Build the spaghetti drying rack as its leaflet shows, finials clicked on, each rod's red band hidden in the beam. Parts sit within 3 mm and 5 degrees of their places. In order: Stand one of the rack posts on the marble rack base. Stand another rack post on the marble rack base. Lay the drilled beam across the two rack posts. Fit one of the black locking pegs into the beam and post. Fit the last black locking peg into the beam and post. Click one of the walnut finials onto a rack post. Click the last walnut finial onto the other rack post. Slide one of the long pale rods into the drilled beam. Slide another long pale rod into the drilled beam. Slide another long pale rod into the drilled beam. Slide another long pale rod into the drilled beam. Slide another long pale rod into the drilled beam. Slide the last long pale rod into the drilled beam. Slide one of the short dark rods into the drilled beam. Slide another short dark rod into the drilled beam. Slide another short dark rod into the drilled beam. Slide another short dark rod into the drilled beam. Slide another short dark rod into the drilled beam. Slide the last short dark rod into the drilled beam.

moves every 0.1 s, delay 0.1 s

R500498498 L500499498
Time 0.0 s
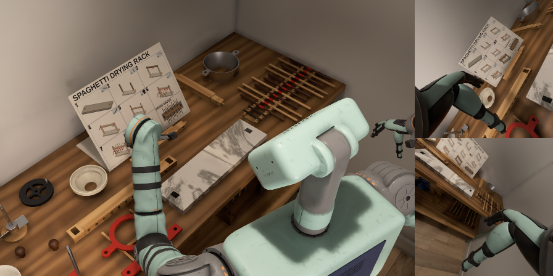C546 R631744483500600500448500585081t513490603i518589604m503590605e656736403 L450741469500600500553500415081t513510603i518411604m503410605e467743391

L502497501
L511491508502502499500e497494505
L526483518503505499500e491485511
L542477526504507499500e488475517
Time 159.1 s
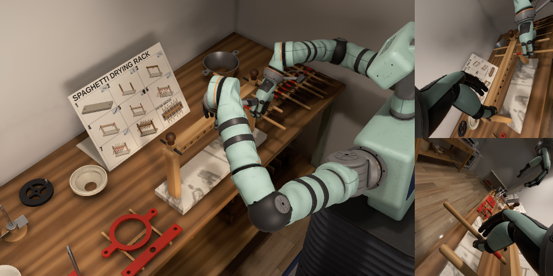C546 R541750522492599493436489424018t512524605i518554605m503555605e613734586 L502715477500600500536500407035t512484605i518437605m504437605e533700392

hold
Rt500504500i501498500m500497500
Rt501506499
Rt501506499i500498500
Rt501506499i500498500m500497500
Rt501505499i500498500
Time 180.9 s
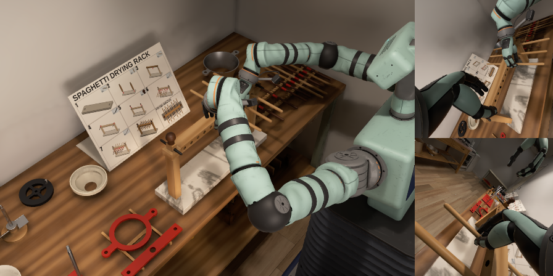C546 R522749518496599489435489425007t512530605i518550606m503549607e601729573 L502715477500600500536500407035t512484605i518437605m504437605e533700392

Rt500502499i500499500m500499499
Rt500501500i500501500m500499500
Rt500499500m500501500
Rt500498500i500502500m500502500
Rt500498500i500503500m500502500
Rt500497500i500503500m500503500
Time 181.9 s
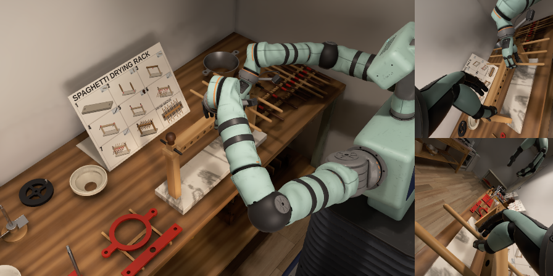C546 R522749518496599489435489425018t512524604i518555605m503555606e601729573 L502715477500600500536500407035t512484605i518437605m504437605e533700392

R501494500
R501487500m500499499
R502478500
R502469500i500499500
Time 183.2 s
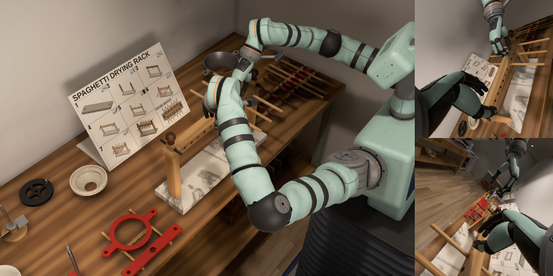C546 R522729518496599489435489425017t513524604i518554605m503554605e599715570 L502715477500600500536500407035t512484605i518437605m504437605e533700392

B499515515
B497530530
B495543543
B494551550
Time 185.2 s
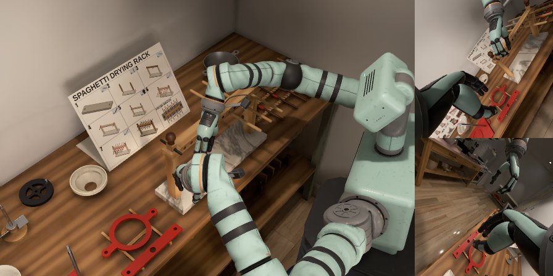C546 R498729460498599489454489412017t513524604i518554605m503554605e561715528 L489715415500600500557500418035t512484605i518437605m504437605e538700339

R521500537500518500500
R528499548500523500500
R531498554500526499500
R531497555501527499500
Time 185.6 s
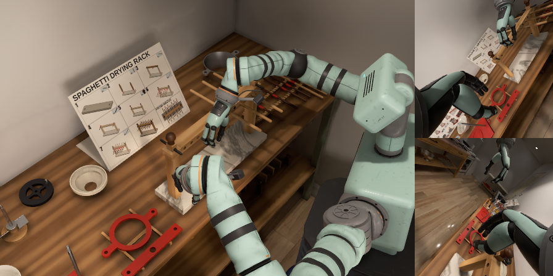C546 R507730477494599490430489430017t513524604i518554605m503554605e574714551 L489715414500600500557500418035t512484605i518437605m504437605e538700339

R532496553501527499500
R532495553500527498500
R532495554500527498500
R532495554501527499500
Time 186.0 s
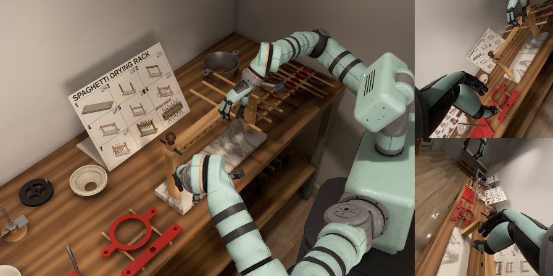C546 R520728501492599492407489464017t513524604i518554605m503554605e595708567 L489715414500600500557500418035t512484605i518437605m504437605e538700339

R533495554501527499500
R534496554501527498500
R534497553501527498500
R534497552501527499500
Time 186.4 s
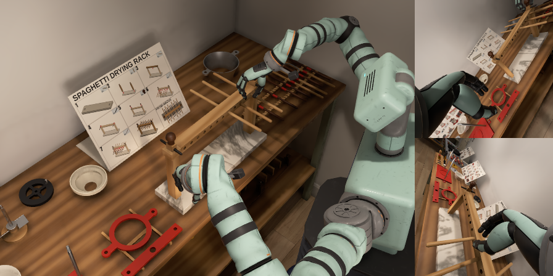C546 R534727524490599497401490504017t513524604i518554605m503554605e619702574 L489715414500600500557500418035t512484605i518437605m504437605e538700339

R535499552501528499500
R535502552501528499500
R534507551501527499500
R533511550501527499500
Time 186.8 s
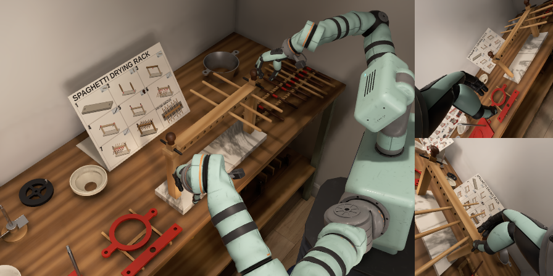C546 R547728544490600501408491539017t513524604i518554605m503554605e635700574 L489715414500600500557500418035t512484605i518437605m504437605e538700339

R532516550501528498500
R530520549501528498500
R528524548501527499500
R526528547501527499500
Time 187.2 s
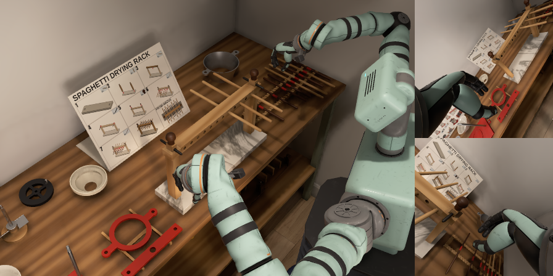C546 R561737569493600505435492576017t513524604i518554605m503554605e652700571 L489715414500600500557500418035t512484605i518437605m504437605e538700339

R524532546501528499500
R522534546501528499500
R521536545502527499500
R519538544502527499500
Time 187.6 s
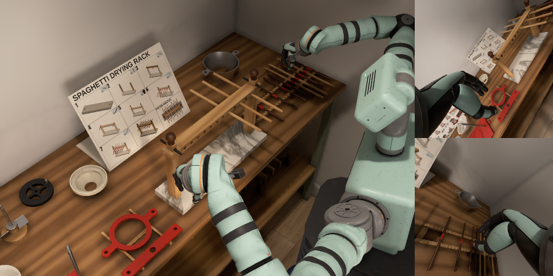C546 R571751589496600507471492595017t513524604i518554605m503554605e654702572 L489715414500600500557500418035t512484605i518437605m504437605e538700339

R518540543501528500500
R518541543501528500500
R517541543502528499500
R516542542502528499500
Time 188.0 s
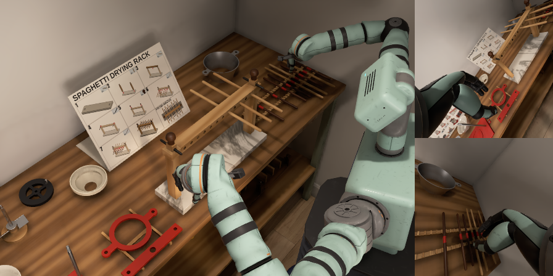C546 R578770608500600508512492599017t513524604i518554605m503554605e647709575 L489715415500600500557500418035t512484605i518437605m504437605e538700339

R516543541501527499500
R515542539501527500500e470524507
R513539534502524500500
R510533529502520499500
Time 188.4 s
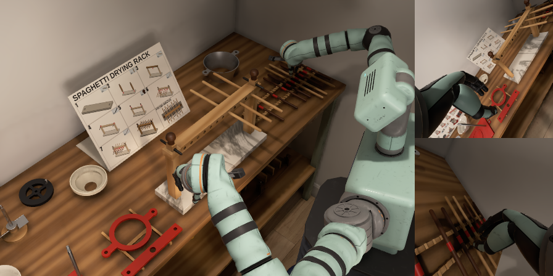C546 R584789625505600508550491586017t513524604i518554605m503554605e635719578 L489715415500600500557500418035t512484605i518437605m504437605e538700339

R508525519501515499500
R505516511501510500500
R503507505
R501501500501501500500
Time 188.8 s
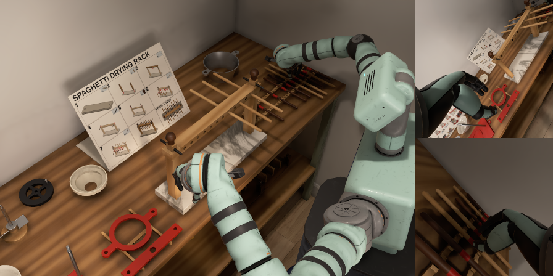C546 R587799633507600507566490575017t513524604i518554605m503554605e628726578 L489715415500600500557500418035t512484605i518437605m504437605e538700339

hold
hold
hold
hold
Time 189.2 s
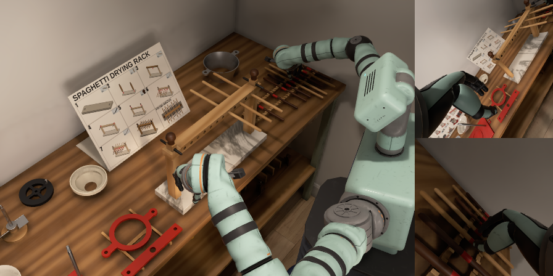C546 R587799633507599508566489574017t513524604i518554605m503554605e628726578 L489715415500600500557500418035t512484605i518437605m504437605e538700339

R500498499
R499498498
hold
hold
hold
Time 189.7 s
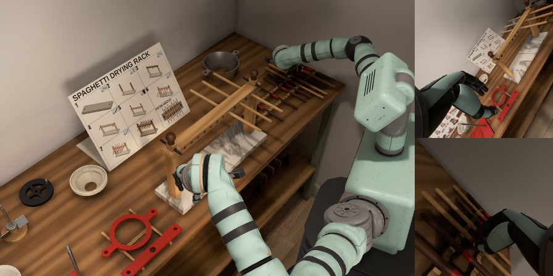C546 R587799633507599508566489574017t513524604i518554605m503554605e628726578 L489715415500600500557500418035t512484605i518437605m504437605e538700339

R501506500
R502513500
R502513500501501501500
R501510500
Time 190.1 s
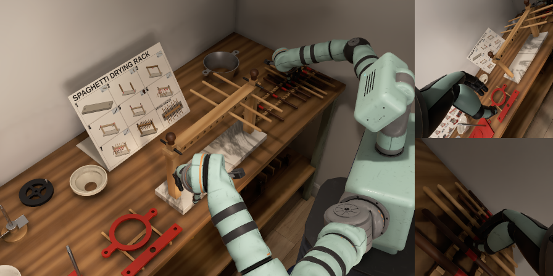C546 R587804633507599508566489574017t513524604i518554605m503554605e627729578 L489715415500600500557500418035t512484605i518437605m504437605e538700339

R501506499500500500500
hold
R501498499
hold
Rt500504500i500497500m500497500
hold
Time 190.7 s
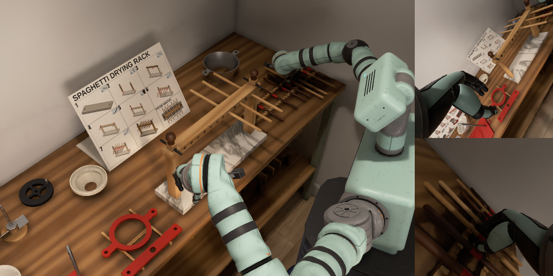C546 R587805633507599508566489574017t513524604i518554605m503554605e626730578 L489715415500600500557500418035t512484605i518437605m504437605e538700339

hold
Rt500504500i500497500m500497500
Rt500504500m500497500
Rt500505500i500497500m500497500
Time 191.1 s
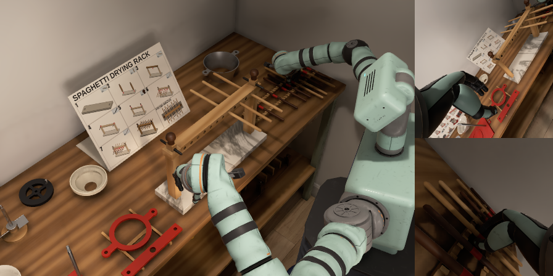C546 R587805633507599508566489574009t513529604i518550606m503550605e626730578 L489715415500600500557500418035t512484605i518437605m504437605e538700339

Rt500505500m500497500
Rt500506499i501497500
Rt500509498m501497500
Rt500510497
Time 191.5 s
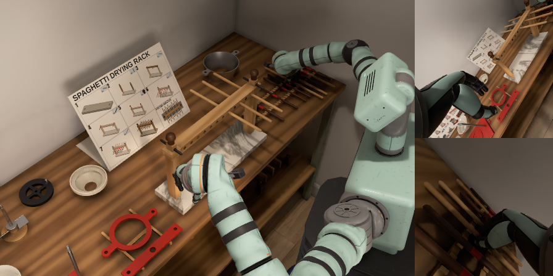C546 R587805633507599508566489574006t513530605i518549606m503549606e626730578 L489715414500600500557500418035t512484605i518437605m504437605e538700339

Ri500496499m501496499
Rt499510497i499496499m500495498
hold
R501497500
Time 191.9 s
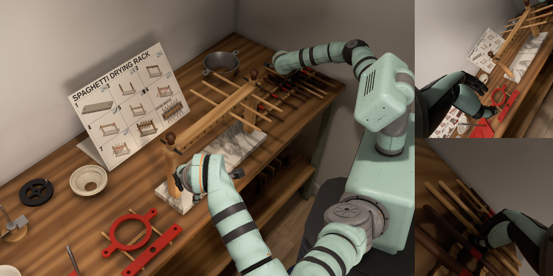C546 R587805633507599508566489574006t513532605i519550607m504549607e626730578 L489715414500600500557500418035t512484605i518437605m504437605e538700339

R501489500
R501479499500499500500
R500469498500493500500
R501461498500487500500
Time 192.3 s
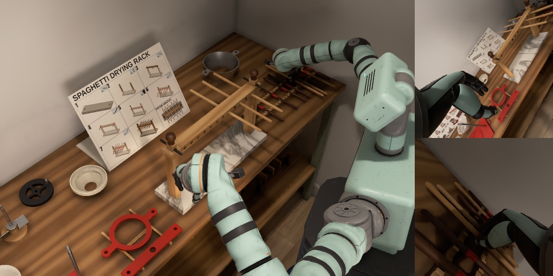C546 R587799633507599508565489575006t512532605i518550607m504549607e630725578 L489715415500600500557500418035t512484605i518437605m504437605e538700339

R500457496500484500500
R499455495500482500500
R499456493500482500500
R498456491500482500500
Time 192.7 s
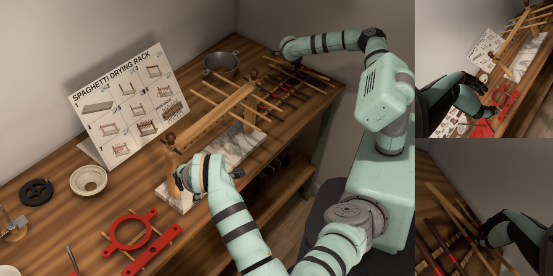C546 R586781631504599510544489589006t512532605i518550607m504549607e641714577 L489715415500600500557500418035t512484605i518437605m504437605e538700339

R497457488500482500500
R495457485499482500500
R494458482499481500500
R494461479500481500500
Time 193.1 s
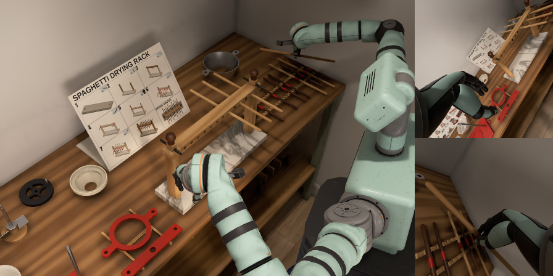C546 R584763626502599511518489598005t512532605i518550607m504549607e651706574 L489715415500600500557500418035t512484605i518437605m504437605e538700339

R493463476500482500500
R491465473499482500500
R490467471499482500500
R490469469499481500500
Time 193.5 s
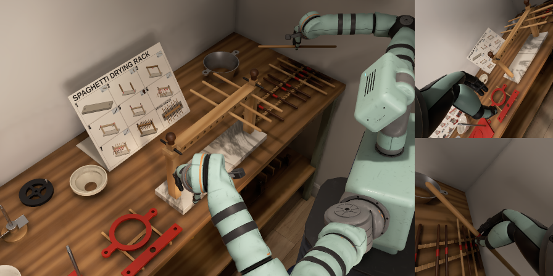C546 R581747615499599512490488599005t512532605i518550607m504549607e658700570 L489715415500600500557500418035t512484605i518437605m504437605e538700339

R489472466499481500500
R489474465500482500500
R488476464500482500500
R488477463499481500500
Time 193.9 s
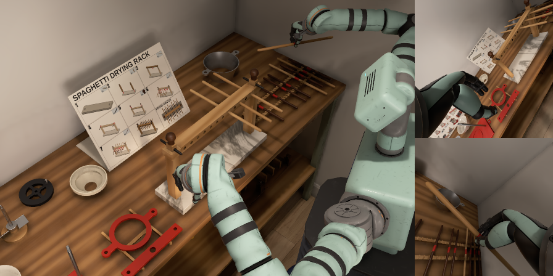C546 R576736600496599512463487592005t512532605i518550607m504549607e662698567 L489715415500600500557500418035t512484605i518437605m504437605e538700339

R488479462499481500500
R487480462499482500500
R487482461499482500500
R487484461499481500500
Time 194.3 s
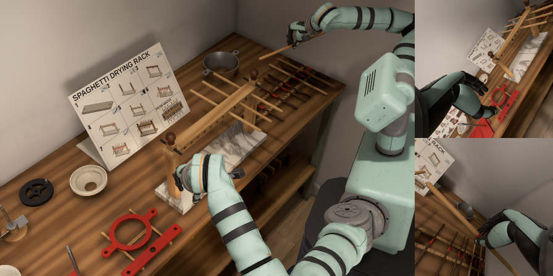C546 R570727584493599510439488578005t512532605i518550607m504549607e662697567 L489715414500600500557500418035t512484605i518437605m504437605e538700339

R487486460499481500500
R487486459499481500500
R486487459499481500500
R486489459499481500500
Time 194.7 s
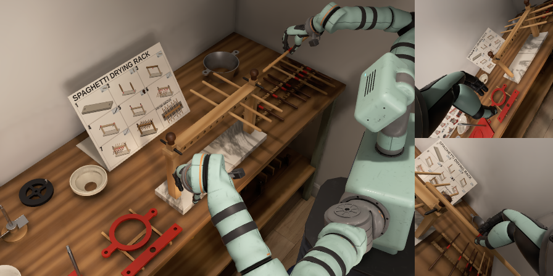C546 R565721566491599509419488557005t512532605i518550607m504549607e657697569 L489715414500600500557500418035t512484605i518437605m504437605e538700339

R486490458499481500500
R487492458499481500500e479499507
R487494458499482500500e476497506
R486495457499482500500e472497506
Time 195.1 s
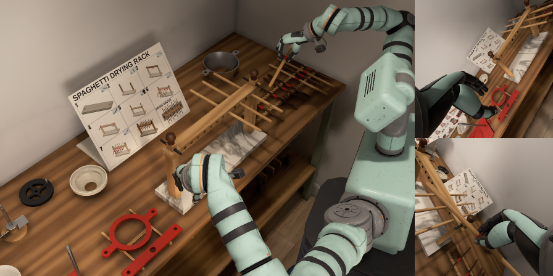C546 R559718548489599506406488532005t512532605i518550607m504549607e648697572 L489715415500600500557500418035t512484605i518437605m504437605e538700339

R486497457499481500500e469500506
R486498457499481500500e466501505
R487501458498481500500e467501503
R487504458499481500500
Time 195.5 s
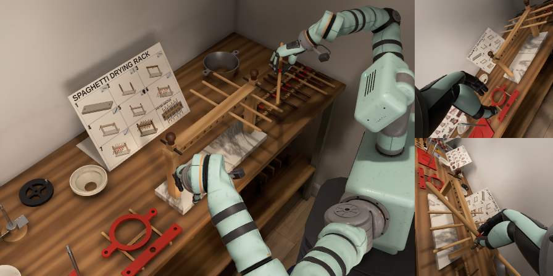C546 R553717530489599503401489505005t512532605i518550607m504549607e635697573 L489715414500600500557500418035t512484605i518437605m504437605e538700339

R487507458499481500500
R488510459499481500500
R488513460499482500500
R488516461499482500500
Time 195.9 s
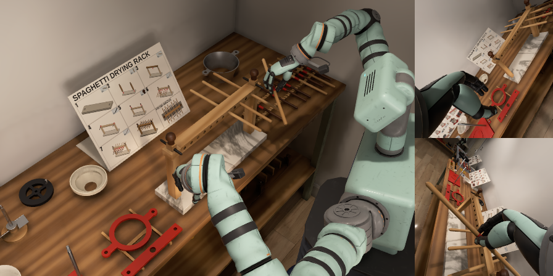C546 R547721512489599500403489477005t512532605i518550607m504549607e618699573 L489715414500600500557500418035t512484605i518437605m504437605e538700339

R489519462499481500500
R490521464499481500500
R490523465499481500500
R490526466499481500500
